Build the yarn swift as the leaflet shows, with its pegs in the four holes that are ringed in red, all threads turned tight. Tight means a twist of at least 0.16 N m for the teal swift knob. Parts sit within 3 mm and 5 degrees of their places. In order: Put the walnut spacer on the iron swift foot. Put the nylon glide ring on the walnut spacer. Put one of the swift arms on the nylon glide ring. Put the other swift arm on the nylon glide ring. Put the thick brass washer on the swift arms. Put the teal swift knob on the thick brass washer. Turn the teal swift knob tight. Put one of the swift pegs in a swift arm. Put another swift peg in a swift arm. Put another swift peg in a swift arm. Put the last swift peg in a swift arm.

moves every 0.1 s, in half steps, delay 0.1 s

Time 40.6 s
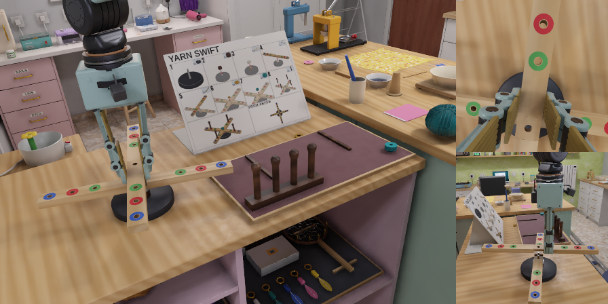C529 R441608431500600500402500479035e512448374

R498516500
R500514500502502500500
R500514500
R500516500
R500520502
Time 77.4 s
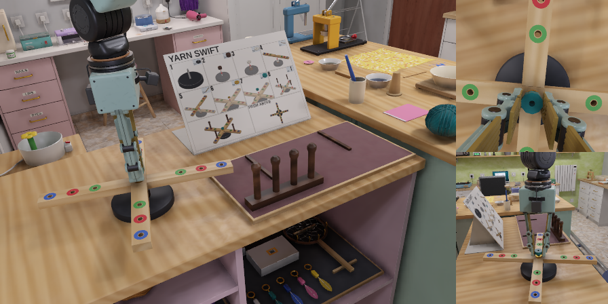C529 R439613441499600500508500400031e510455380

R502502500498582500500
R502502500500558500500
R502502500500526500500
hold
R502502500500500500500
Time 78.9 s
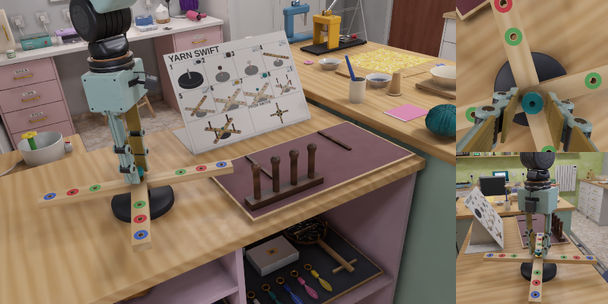C529 R439613441500600500486500401042e510456380

R500500500500416500500
R500500500500416500500
R500500500500416500500
R500500500500416500500
R500500500500418500500
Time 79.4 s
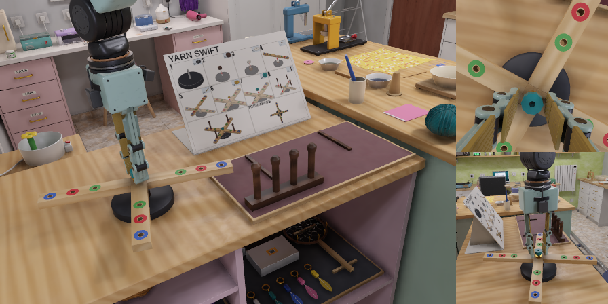C529 R439613441500600500560500420042e510456380

R500500500500416500500
R500500500500416500500
R500500500500416500500
R500500500500418500500
R500500500500418500500
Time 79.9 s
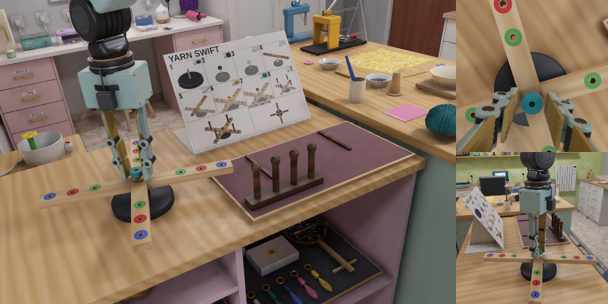C529 R439613441500600500599500486042e510456380

R500500500500416500500
R500500500500416500500
R500500500500416500500
R500500500500416500500
R500500500500416500500
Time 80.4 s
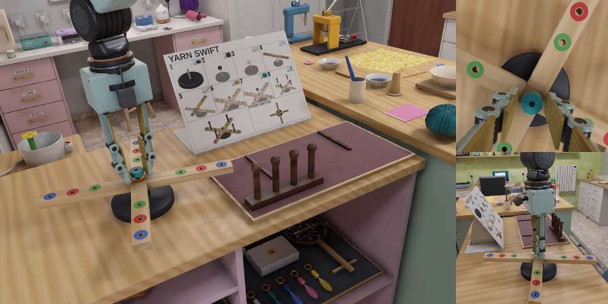C529 R439613441500600500581500559042e510456380

R500500500500416500500
R500500500500416500500
R500500500500416500500
R500500500500418500500
R500500500500416500500
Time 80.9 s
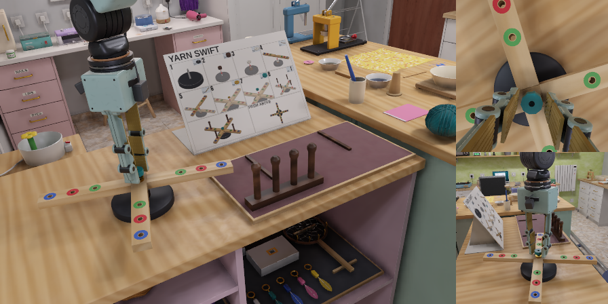C529 R439613441500600500515500599042e510456380

R500500500500416500500
R500500500500416500500
R500500500500416500500
R500500500500416500500
R500500500500416500500
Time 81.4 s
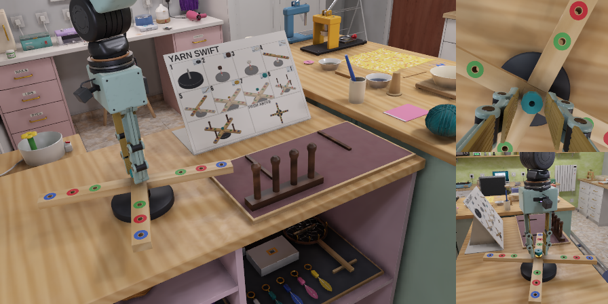C529 R439613441500600500441500581042e510456380

R500500500500418500500
R500500500500416500500
R500500500500416500500
R500500500500416500500
R500500500500416502500
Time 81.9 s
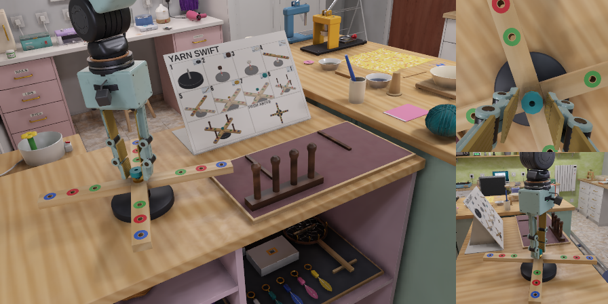C529 R439613441501600500401501516042e510456380

R500500500500434502500
R502500500500468500500
R500500500
hold
R500500500500502500483
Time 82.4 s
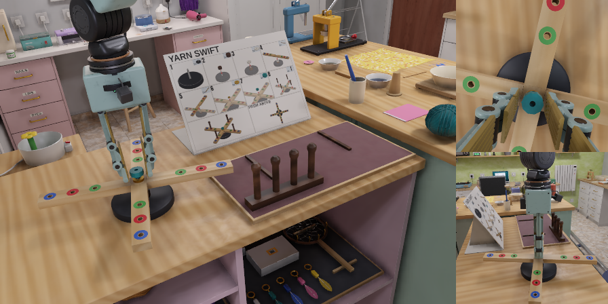C529 R439613441500600500404500471042e510456380

hold
hold
hold
hold
hold
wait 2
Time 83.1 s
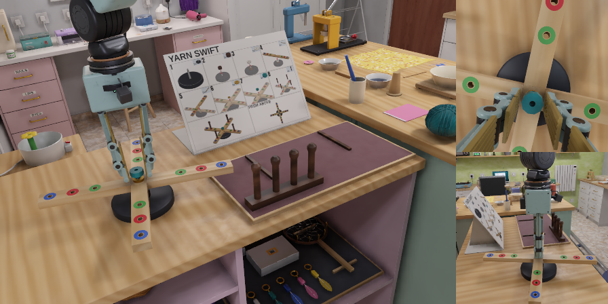C529 R439613441500600500404500472033e510456380

hold
hold
R500500500500518500500
R500500500500552500500
R500500500500576500500
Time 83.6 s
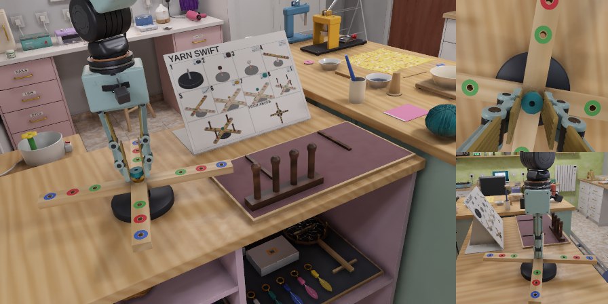C529 R439613441500600500402500481031e510456380

R500500500500584500500
R500500500500584500500
R500500500500584500500
R500500500500584500500
R500500500500584500500
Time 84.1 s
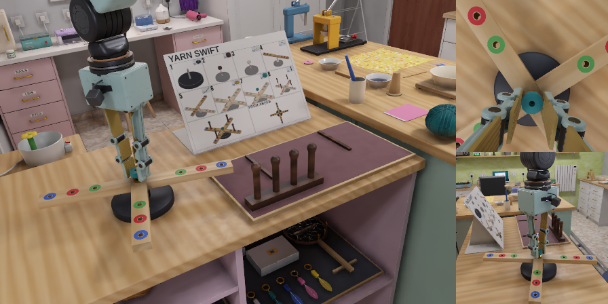C529 R439613441500600500417500555031e510456380

R500500500500584500500
R500500500500584500500
R500500500500584500500
R500500500500584500500
R500500500500584500500
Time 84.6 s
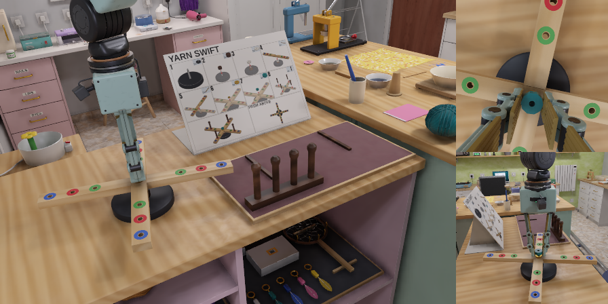C529 R439613441500600500480500598031e510456380

R500500500500584500500
R500500500500584500500
R500500500500584500500
R500500500500584500500
R500500500500584500500
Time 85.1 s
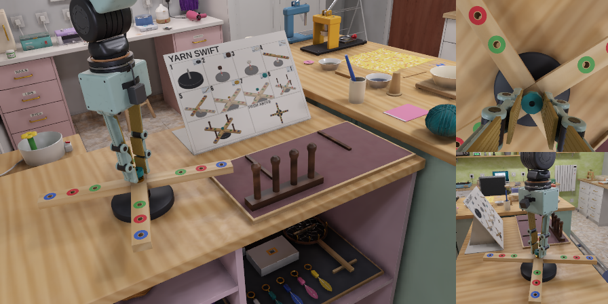C529 R439613441500600500555500584031e510456380

R500500502500584500500
R500500502500584500500
R500500500500584500500
R500500500500584500500
R500500500500584500500
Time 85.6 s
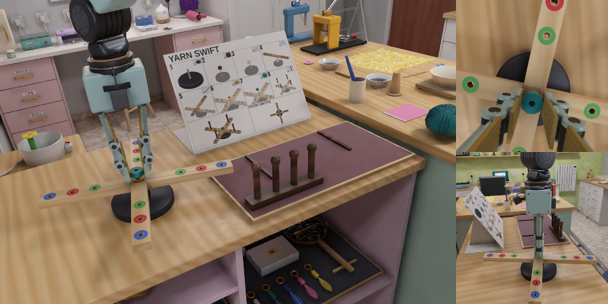C529 R439613441500600500598500521031e510456380

R500502502500584500500
R500502502500584500500
R500502502500584500500
R500502500500584500500
R500502500500584500500
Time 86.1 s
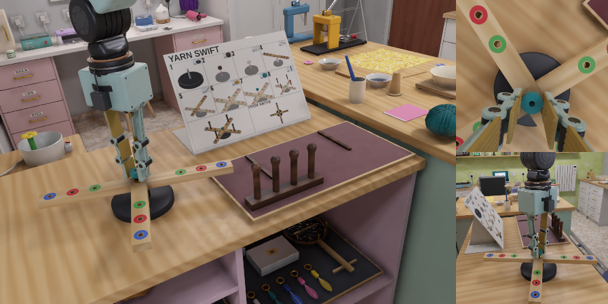C529 R439613441500600500584500446031e510456380

R502502500500584500500
R501502502500584500500
R502502500500584500500
R500502500500584500500
R500502500500584500500
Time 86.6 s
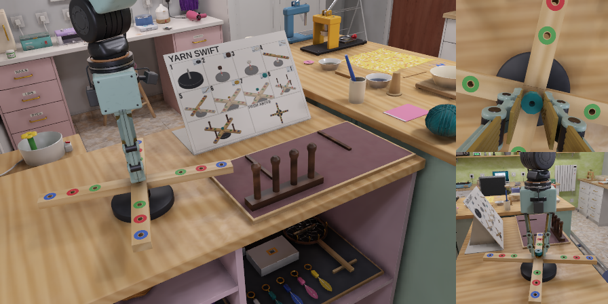C529 R439613441500600500522500402031e510456380

R500502500500584500500
R502502500500584500500
R502502500500570500500
R502502500500538500500
R500502500500512500500
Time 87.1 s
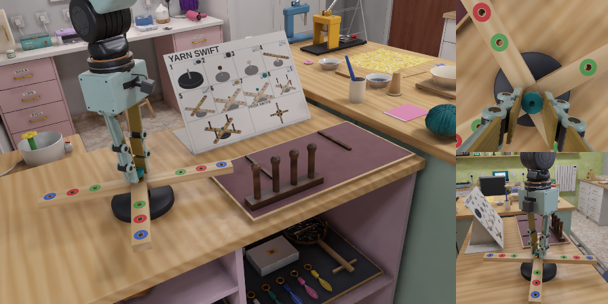C529 R439613441500600500454500411031e510456380

hold
hold
R502502500500498500511
hold
R500502500500500500500
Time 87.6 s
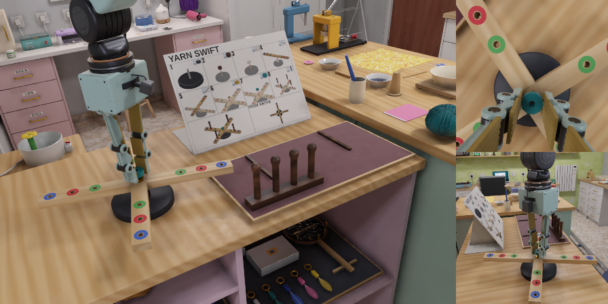C529 R439613441500600500452500412036e510456380

hold
R500498500500486500500
R500498500500454500500
R500500500500428500500
R500500500500418500500
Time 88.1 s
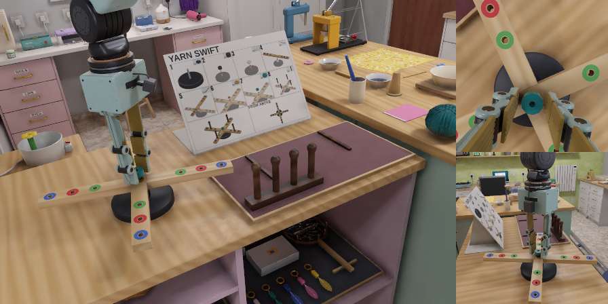C529 R439613441500600500472500404042e510456380

R500500500500416500500
R500500500500416500500
R500500500500416500500
R500500500500416500500
R500500500500416500500
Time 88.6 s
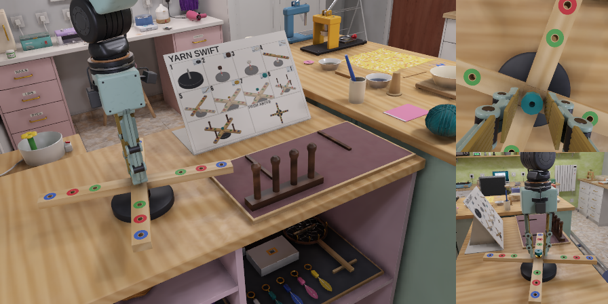C529 R439613441500600500548500412042e510456380

R500500500500416500500
R500500500500416500500
R500500500500416500500
R500500500500416500500
R500500500500416500500
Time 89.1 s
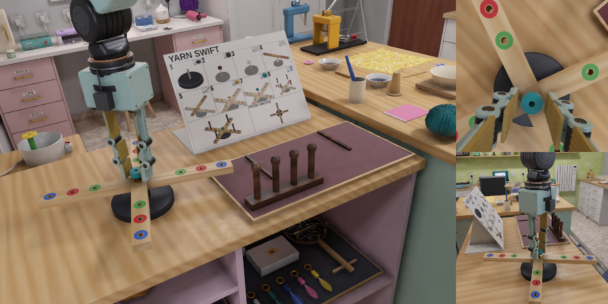C529 R439613441500600500596500472042e510456380

R500500500500416500500
R500500502500416500500
R500500500500416500500
R500500500500416500500
R500500500500416500500
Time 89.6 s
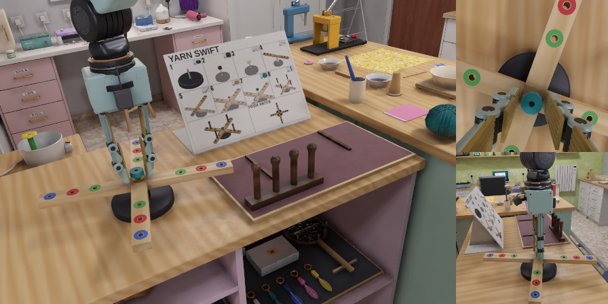C529 R439613441500600500588500548042e510456380

R500500500500418500500
R500500500500416500500
R500500500500416500500
R500500500500416500500
R500500500500416500500
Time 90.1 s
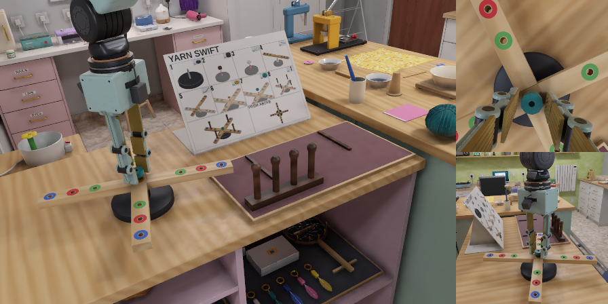C529 R439613441500600499529500596042e510456380

R500500500502416500500
R500500500500416500500
R500500500500416500500
R500502502500416500500
R500500500500418500500
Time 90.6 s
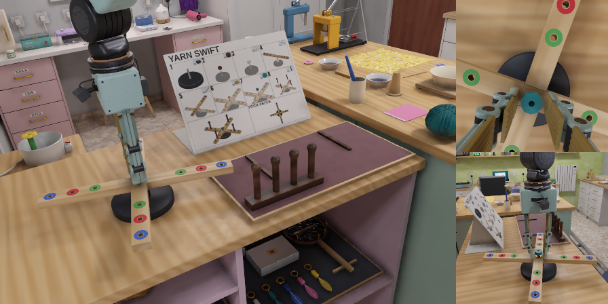C529 R439613441500600500453500588042e510456380

R500498500500416500500
R500500500500416500500
R500500500500416500500
R500500500500416500500
R500500500500416500500
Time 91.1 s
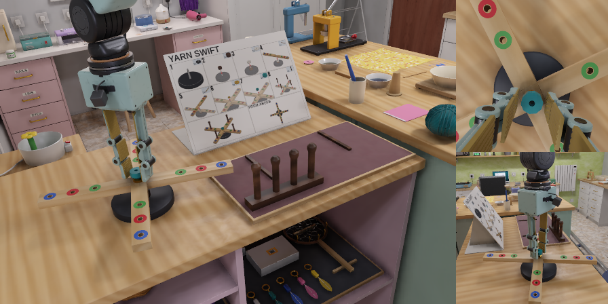C529 R439613441500600500405500530042e510456380

R500500500500416500500
R500500500500424500500
R500500500500456500500
R500500500500486500500
hold
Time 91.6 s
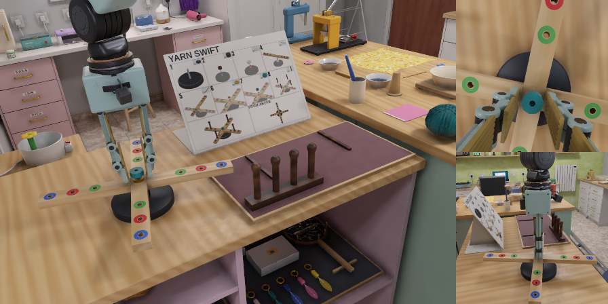C529 R439613441500600500404500471042e510456380

R500500500500500500483
hold
hold
hold
R500500500500508500500
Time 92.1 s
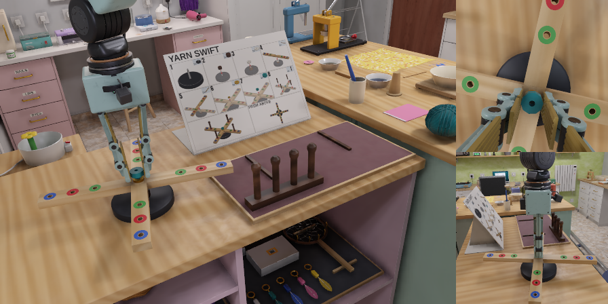C529 R439613441500600500404500471031e510456380

R500500500500538500500
R500500500500570500500
R500500500500584500500
R500500500500584500500
R500500500500584500500
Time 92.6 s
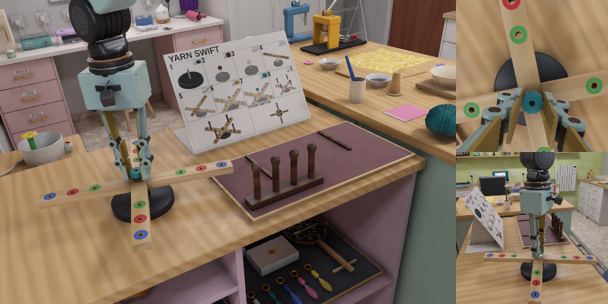C529 R439613441500600500402501521031e510456380

R500500500500584500500
R500500500500584500500
R500500500500584500500
R500500500500584500500
R500500500500584500500
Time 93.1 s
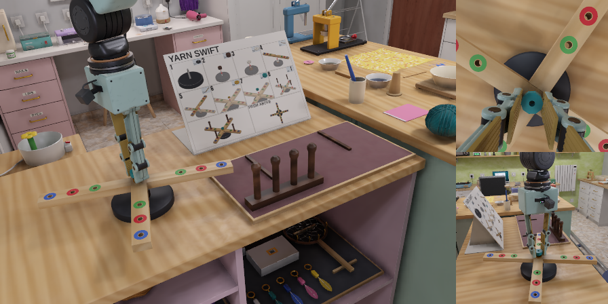C529 R439613441500600500445500584031e510456380

R500500500500584500500
R500502500500584500500
R500502500500584500500
R500502500500584500500
R500502500500584500500
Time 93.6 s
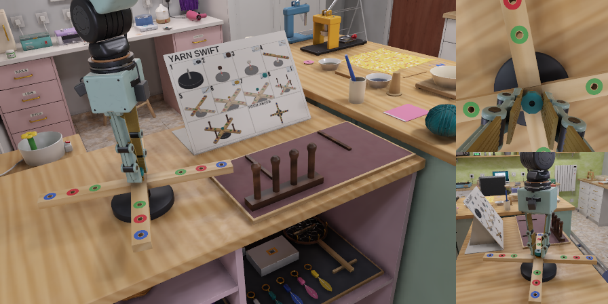C529 R439613441500600500520500598031e510456380

R500502502500584500500
R500502502500584500500
R500502502500584500500
R500502502500584500500
R500502502500584500500
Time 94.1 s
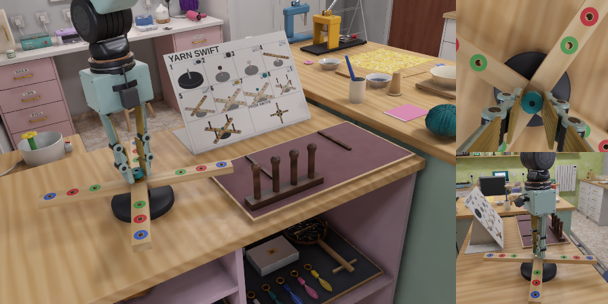C529 R439613441500600500583500556031e510456380

R500502502500584500500
R500502502500584500500
R500502502500584500500
R500502502500584500500
R501502502500584500500
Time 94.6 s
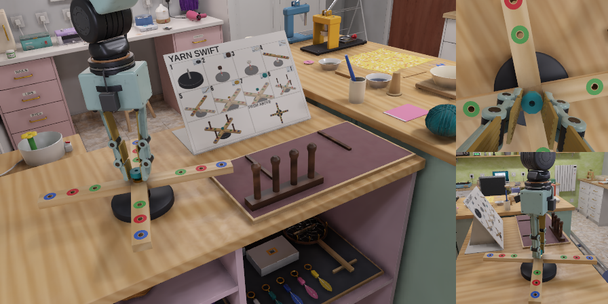C529 R439613441500600500598500481031e510456380

R501502502500584500500
R501502502500584500500
R501502502500584500500
R501502502500584500500
R501502502500584500500
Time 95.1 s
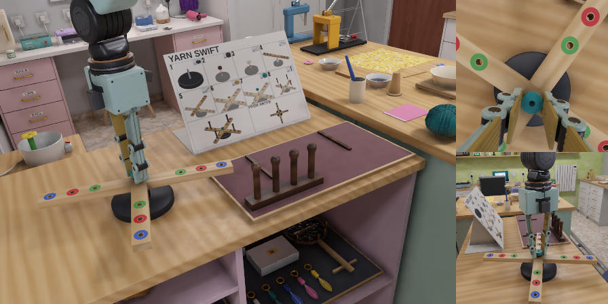C529 R439613441500600500556500417031e510456380

R502502500500584500500
R502502500500584500500
R502502500498584500500
R502502500498582500500
R502502500500580500500
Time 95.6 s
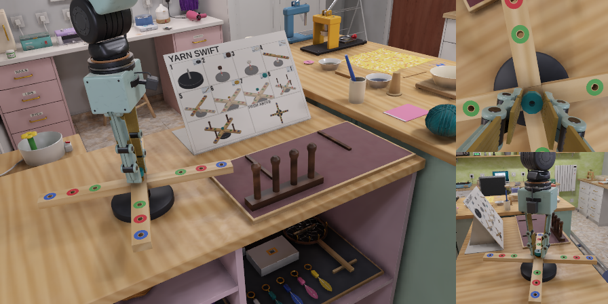C529 R439613441500600500482500402031e510456380

R502502500500554500500
hold
hold
hold
R502502500500500500511
hold
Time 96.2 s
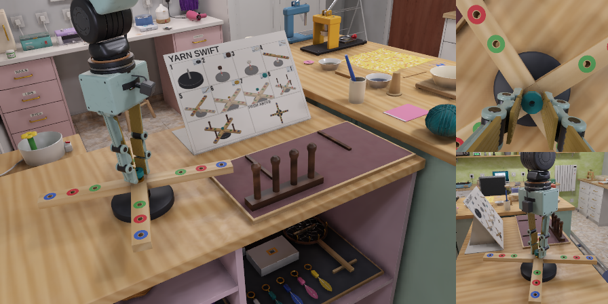C529 R439613441500600500452500412031e510456380

hold
hold
hold
hold
R500500500500484498500
R500500500500452498500
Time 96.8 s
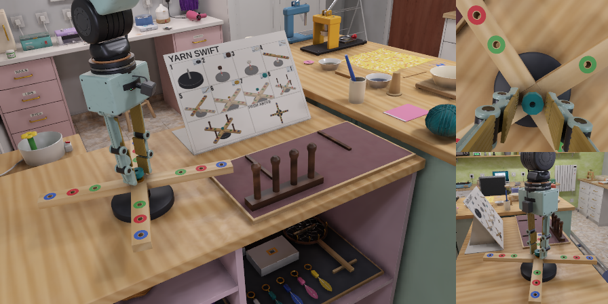C529 R439614441500600500452500412042e510456380

R498500500500426500500
R500500500500418500500
R500500500500418500500
R500500500500418500500
R500500500500418500500
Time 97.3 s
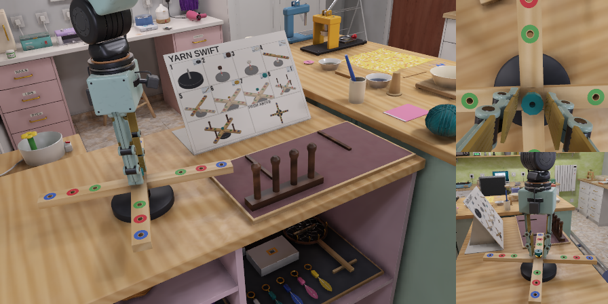C529 R439614441500600500511500401042e510456380

R500500500500418500500
R500500500500418500500
R500500500500418500500
R500500500500418500500
R500500500500418500500
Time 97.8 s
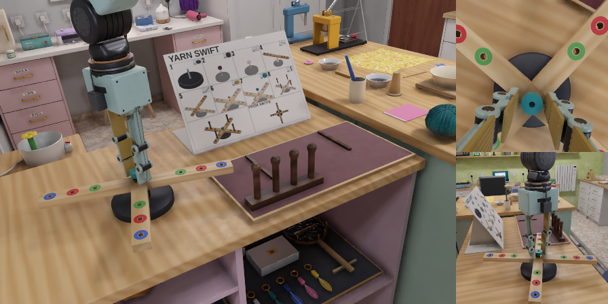C529 R439614441500600500577500436042e510456380

R500500500500418500500
R500500500500418500500
R500500500500418500500
R500500500500418500500
R500500500500418498500
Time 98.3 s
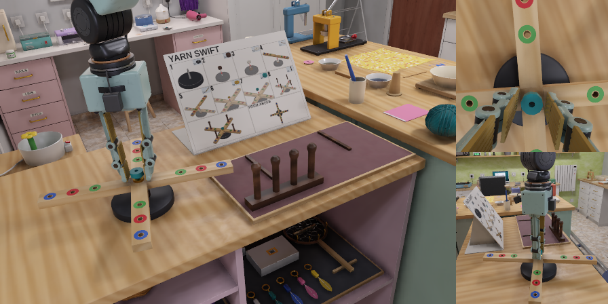C529 R439614441500600500600500507042e510456380

R500500500500418498500
R500500500500418500500
R500500500500418500500
R500500500500418500500
R500500500500418500500
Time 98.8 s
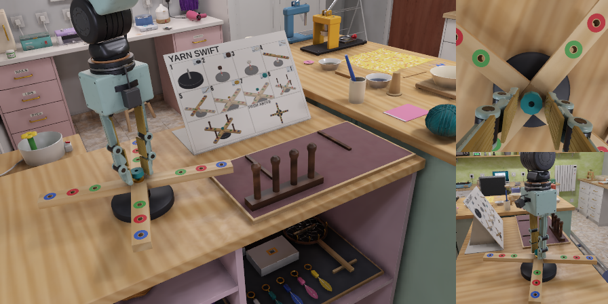C529 R439614441500600500567500574042e510456380

R500500500500418500500
R500500500500418500500
R500500500500418500500
R500500500500418500500
R500500500500418500500
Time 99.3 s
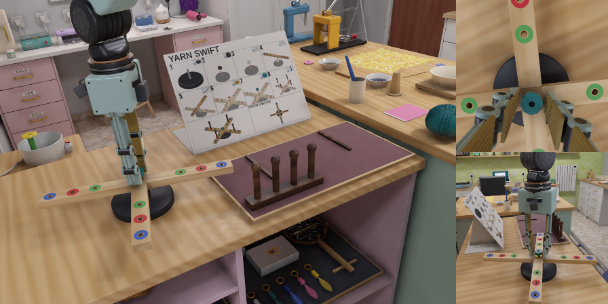C529 R439614441500600500497500600042e510456380

R500500500500418500500
R500500500500418500500
R500500500500418500500
R500500500500418500500
R500500500500438500500
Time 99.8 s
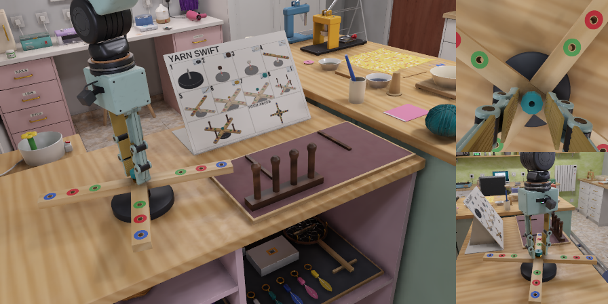C529 R439614441500600500428500570042e510456380

R500500500500472500500
hold
R500500500500500500483
hold
hold
